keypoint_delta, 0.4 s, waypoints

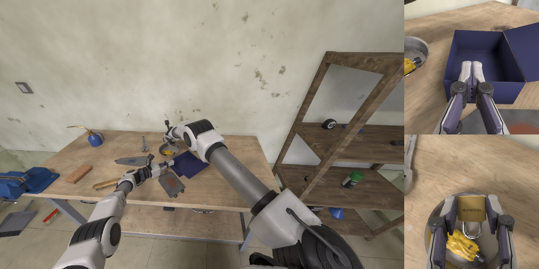R -235 570 749, -35 66 66, 89 1 46, 37. L -183 605 561, 75 18 64, 65 -1 -76, 0. Camera 675, 0 58 82, 100 0 0

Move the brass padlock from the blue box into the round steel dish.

R486512510516503506506511487 L500503499500501501500502501
